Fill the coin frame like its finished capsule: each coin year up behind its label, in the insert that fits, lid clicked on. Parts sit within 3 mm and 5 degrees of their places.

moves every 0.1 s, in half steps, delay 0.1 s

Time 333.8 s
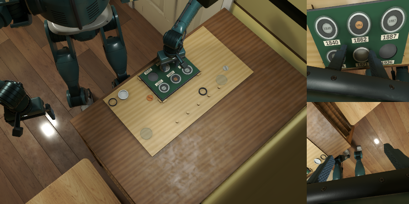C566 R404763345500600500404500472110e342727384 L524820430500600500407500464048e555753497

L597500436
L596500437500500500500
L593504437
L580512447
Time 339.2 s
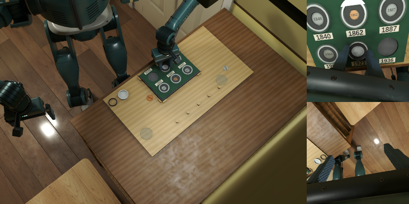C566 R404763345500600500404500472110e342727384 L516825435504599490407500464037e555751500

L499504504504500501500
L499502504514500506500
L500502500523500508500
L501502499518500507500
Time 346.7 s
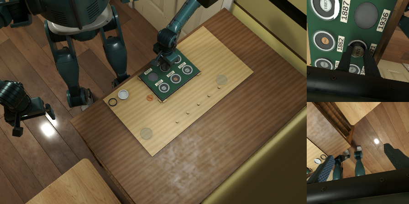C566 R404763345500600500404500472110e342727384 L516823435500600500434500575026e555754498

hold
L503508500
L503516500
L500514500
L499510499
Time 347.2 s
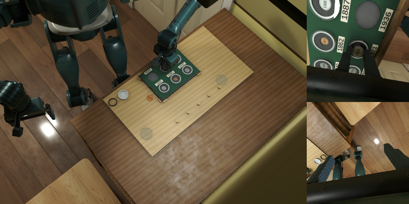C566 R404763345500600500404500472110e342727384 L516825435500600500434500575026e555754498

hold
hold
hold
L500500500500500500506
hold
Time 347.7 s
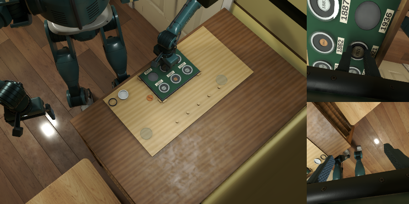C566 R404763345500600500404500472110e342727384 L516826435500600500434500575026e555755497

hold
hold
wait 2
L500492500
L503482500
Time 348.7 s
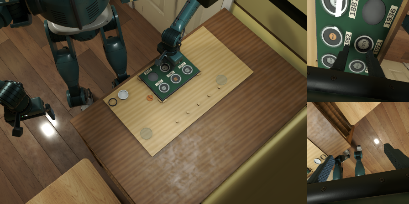C566 R404763345500600500404500472110e342727384 L522820434500600500434500575043e555751499

L597496478
L600498478
L603500478
L603500478
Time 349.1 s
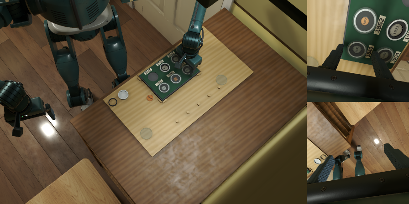C566 R404763345500600500404500472110e342727384 L542819429500600500434500575062e555748502

L603500478
L600500478
L600502478
L595506478
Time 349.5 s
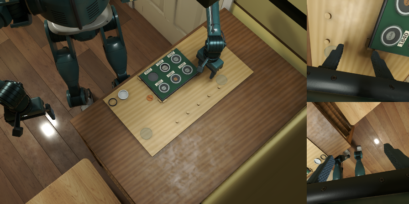C566 R404763345500600500404500472110e342727384 L564820425499600500434500575062e555750499

L580514484
L561520487
L537522491
L517520494
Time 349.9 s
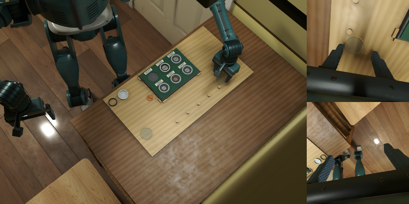C566 R404763345500600500404500472110e342727384 L579823422499600500434500575062e555756493

hold
L500504500
hold
hold
hold
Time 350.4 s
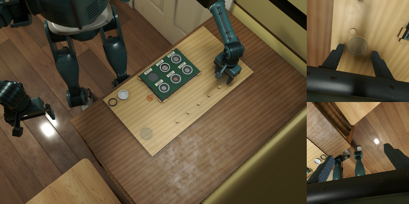C566 R404763345500600500404500472110e342727384 L581825421500600500434500575062e555758491

L500516500
L501530499
L500534500
L501526501
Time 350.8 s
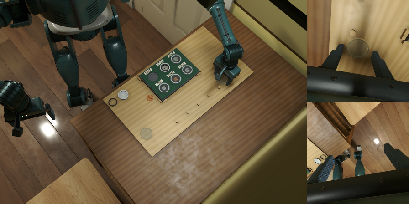C566 R404763345500600500404500472110e342727384 L581829421500600500434500575062e555759491

L500516500
hold
hold
L500500500500500500475
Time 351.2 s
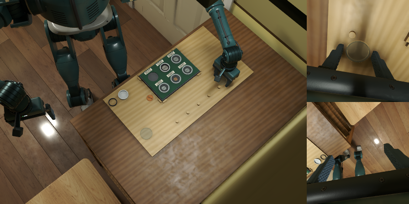C566 R404763345500600500404500472110e342727384 L581832421500600500434500575062e555760490

hold
hold
hold
hold
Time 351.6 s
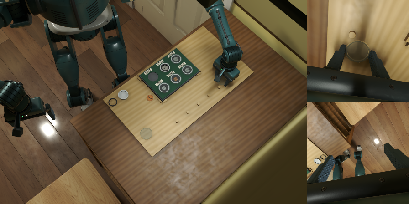C566 R404763345500600500404500472110e342727384 L581832421500600500434500575051e555760490

hold
L500490500
L500478500
L493458501
L482446504
L452448512
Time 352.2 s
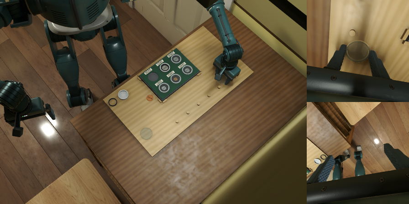C566 R404763345500600500404500472110e342727384 L580827421500600500434500575051e555758491

L421462518
L403482522
L397496522
L393502523
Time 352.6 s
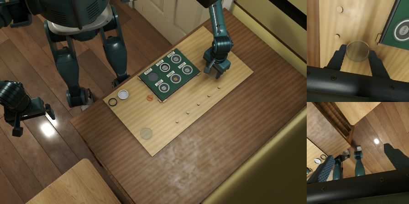C566 R404763345500600500404500472110e342727384 L566819425501600499434501575051e555751498

L393502523
L390500523
L393502523
L394504522
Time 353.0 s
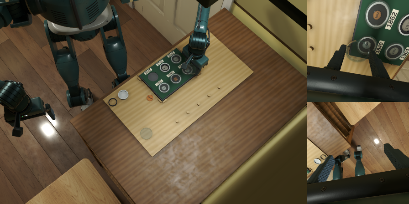C566 R404763345500600500404500472110e342727384 L543819429501600500434501575051e555747502

L397506522
L411508519
L428512516
L453516510
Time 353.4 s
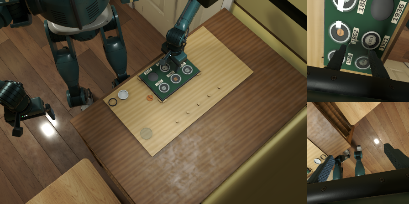C566 R404763345500600500404500472110e342727384 L522820434500600500434501575051e555751500

L476518504
hold
L497504500500502500500
hold
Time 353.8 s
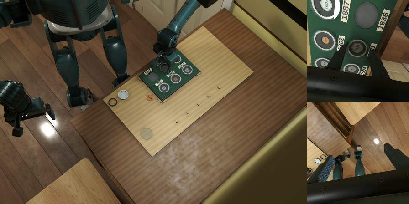C566 R404763345500600500404500472110e342727384 L516823435500600500434500575051e555754498

hold
hold
L504506499507500507500
L506512497513500510500e501508487
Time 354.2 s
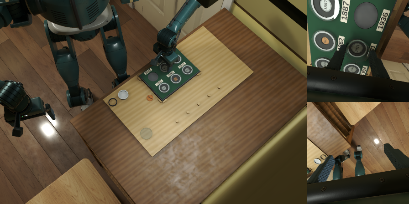C566 R404763345500600500404500472110e342727384 L516823435500600500435499576051e555754498

L503512497511500508500
L499510499506500506500
L497506503
L499502504499500499500
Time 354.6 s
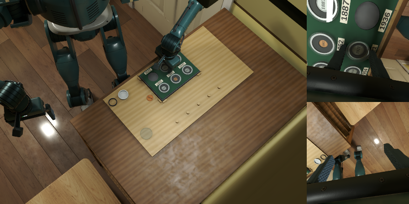C566 R404763345500600500404500472110e342727384 L516825435494600507435490575051e555756496

L500504503491500492500
L499506501486500489500
L499504501489500492500
hold
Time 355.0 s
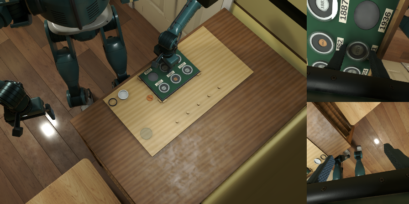C566 R404763345500600500404500472110e342727384 L516826435499600501435499576051e555755497

hold
hold
L500506500
L501512499501500499500
L500514500
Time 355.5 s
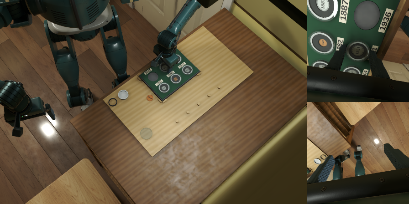C566 R404763345500600500404500472110e342727384 L516826435500600500435500576051e555755498

L500518500
L500520500
L500522500
hold
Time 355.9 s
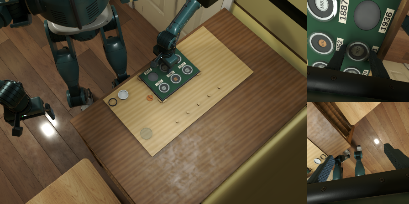C566 R404763345500600500404500472110e342727384 L516827435501600500435501576051e555756497

hold
L500512500
L500504500499500501510
L500502500499500501506
hold
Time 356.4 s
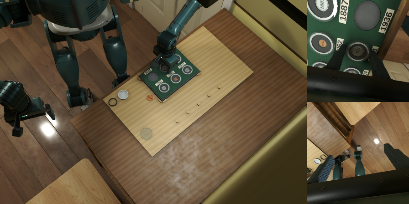C566 R404764345500600500404500472110e342728384 L516827435500600500435500576057e555755497

hold
hold
hold
L500490500
L499480499
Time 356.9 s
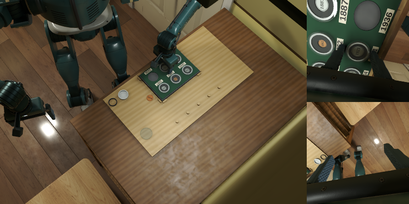C566 R404763345500600500404500472110e342727384 L516827435500600500435500576057e555755497

L487470490
L470466479
L445474462
L423486447
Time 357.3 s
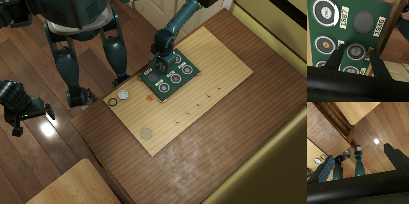C566 R404763345500600500404500472110e342727384 L512820432500600500435500576057e555757495

L413496440501498501500
L410500437
L412502438
L410502440e444542389
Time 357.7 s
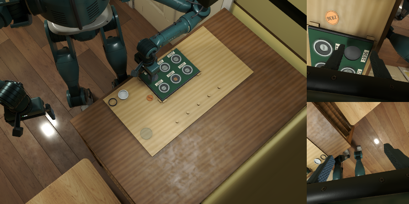C566 R404763345500600500404500472110e342727384 L494819419500600500434500575057e550774473

L410502440e446516393
L415504441e447498400
L429512450e454492421
L443520461e460500444
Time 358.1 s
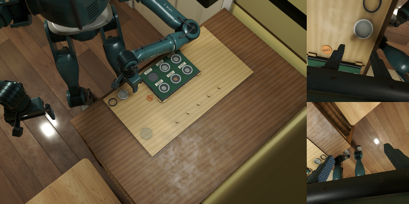C566 R404763345500600500404500472110e342727384 L476820407500600500434500575057e538779451

L467522476
L483520489
hold
L500504500
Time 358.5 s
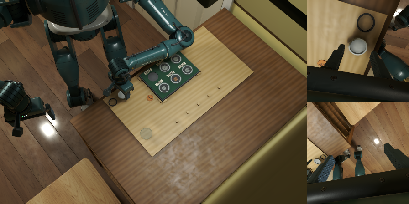C566 R404763345500600500404500472110e342727384 L469824402500600500434500575057e532780443

hold
hold
hold
L500514500
L501526501
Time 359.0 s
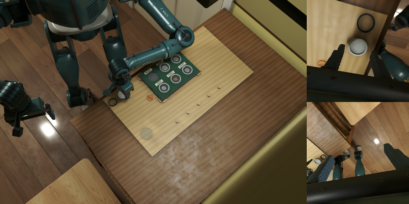C566 R404763345500600500404500472110e342727384 L470824402500600500434500575057e532780443

L500530503
L500524500
L500514500
L500506500
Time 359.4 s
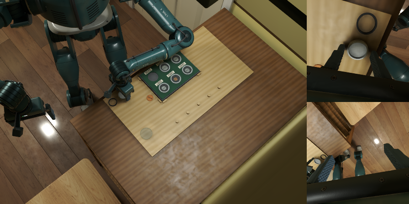C566 R404763345500600500404500472110e342727384 L470830402500600500434500575057e532782444

hold
hold
L500500500500500500482
hold
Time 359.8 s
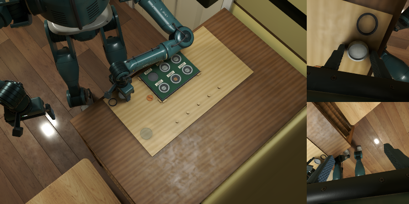C566 R404763345500600500404500472110e342727384 L470831402500600500434500575057e532782444

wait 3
L500500500500500500493
hold
hold
L500492500
L500480500
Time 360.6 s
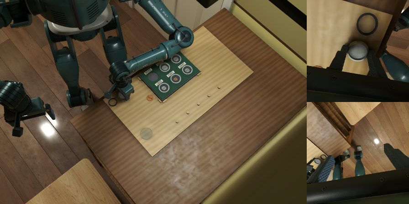C566 R404763345500600500404500472110e342727384 L470831402500600500434500575045e532782445

L503462503
L511450508
L537450522
L563460539
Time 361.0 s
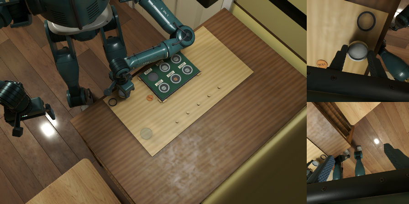C566 R404763345500600500404500472110e342727384 L471824403500600500434500575045e533780444

L580478550
L585492556501500499500
L585502556
L581504552
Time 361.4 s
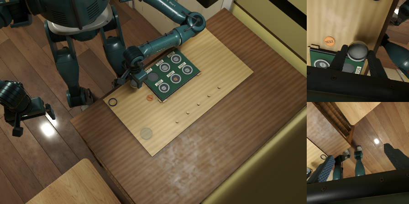C566 R404763345500600500404500472110e342727384 L486818413500600500434500575045e545774458

L571510545
L555514535
L536518521
L517516511
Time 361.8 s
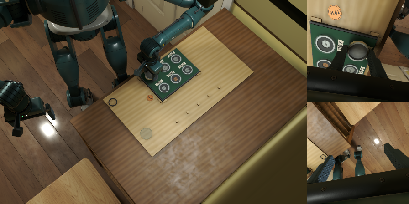C566 R404763345500600500404500472110e342727384 L501820423500600500434500575045e553766477

L507510504
hold
hold
hold
hold
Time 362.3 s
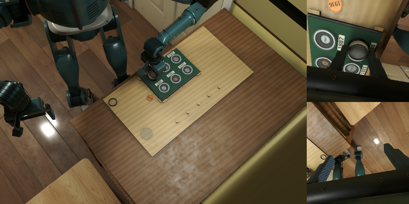C566 R404763345500600500404500472110e342727384 L503822424500600500434500575045e553765480

L499512499492500509500
L497522497485500516500
L501520499486500514500
L503510500490500510500
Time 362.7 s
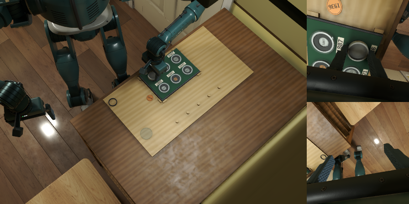C566 R404763345500600500404500472110e342727384 L502825424493600494434500575045e554764484

L504506501496500504500
L503504503503500497500
L501506501511500489500
L499506499518500481500
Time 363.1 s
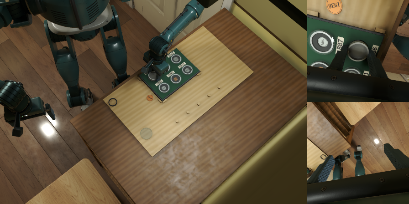C566 R404763345500600500404500472110e342727384 L503826424492599493434500575045e554763487

L499504499514500486500
hold
hold
L500500500499500499510
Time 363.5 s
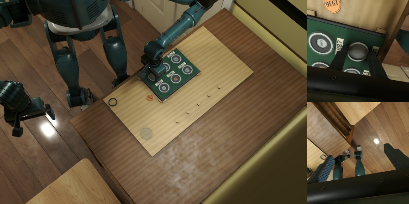C566 R404763345500600500404500472110e342727384 L503827424500600501434500575045e553767480

L500500500500500500506
hold
hold
hold
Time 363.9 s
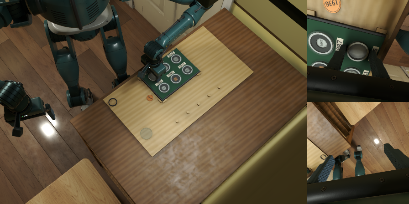C566 R404763345500600500404500472110e342727384 L503827424500600501434500575051e553767480

hold
L500492500
L497482500
L487468493
L474462483500500500497
L450472465
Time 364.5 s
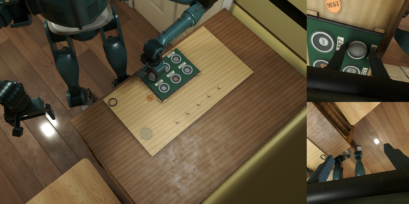C566 R404763345500600500404500472110e342727384 L502823423500600500434500575051e553767478

L428486451e467534408
L415496444
L413498443
L412500444
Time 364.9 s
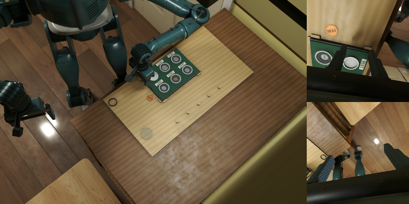C566 R404763345500600500404500472110e342727384 L489819414500600500434500575048e546773461

L412500444
L413502443e434506416
L418506447e440486421
L432512455
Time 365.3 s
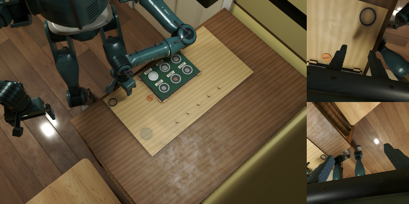C566 R404763345500600500404500472110e342727384 L470820402500600501434500575048e532778441

L447518465
L467522479
L484520490
hold
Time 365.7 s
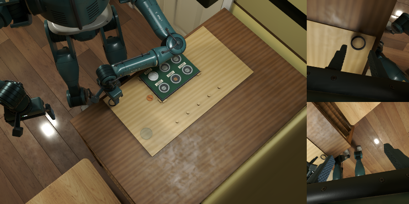C566 R404763345500600500404500472110e342727384 L459823394501600501434500575048e523778432

L499504499
L500500500
hold
hold
L500516500
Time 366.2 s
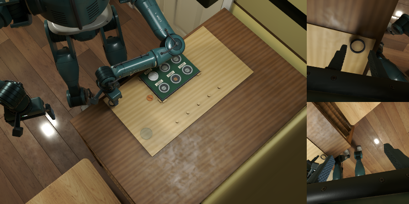C566 R404763345500600500404500472110e342727384 L458824394500600500434500575048e522778432

L501530501
L501532501
L501526499
L500516500
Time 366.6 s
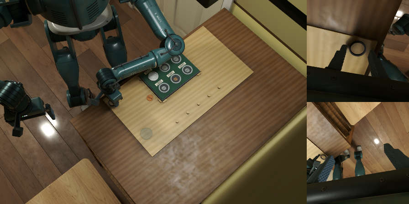C566 R404763345500600500404500472110e342727384 L458829394500600500434500575048e522780433

L500506500
hold
L500500500499500501485
hold
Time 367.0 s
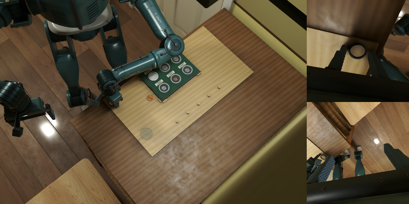C566 R404763345500600500404500472110e342727384 L458831394500600500434500576048e522781433

hold
hold
hold
L500500500501500499494
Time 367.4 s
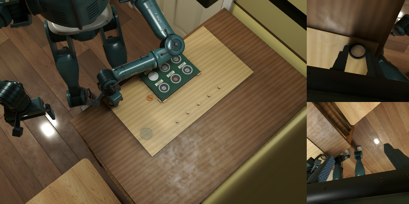C566 R404763345500600500404500472110e342727384 L458831394500600500434500576037e522781434

hold
hold
L500492500
L500480500
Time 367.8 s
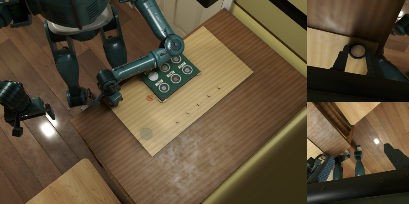C566 R404763345500600500404500472110e342727384 L458831394500600501434500576037e522781433

L506460503
L516448510
L541450527
L567464543500500500500
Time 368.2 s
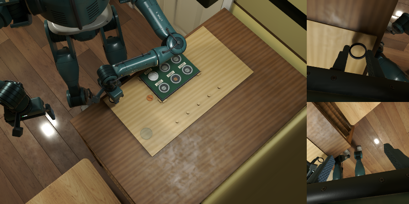C566 R404763345500600500404500472110e342727384 L461822395500600500435500576037e524778433

L584482555
L588494559
L590500560
L590502560
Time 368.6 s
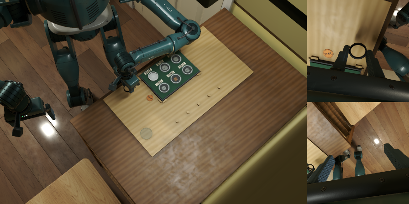C566 R404763345500600500404500472110e342727384 L478819407500600500434500576037e538774446

L587502557
L585502556
L574506548
L558512538
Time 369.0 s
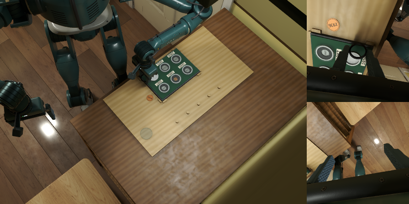C566 R404763345500600500404500472110e342727384 L496819419500600500434500576037e550768467

L537516525
L520516514
hold
hold
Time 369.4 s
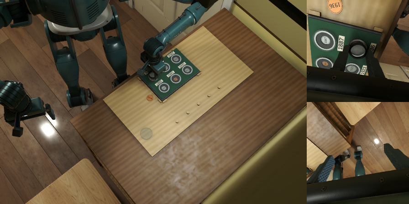C566 R404763345500600500404500472110e342727384 L503822424500600500434500576037e554764479

L501500499
hold
hold
hold
L499508499492500509500
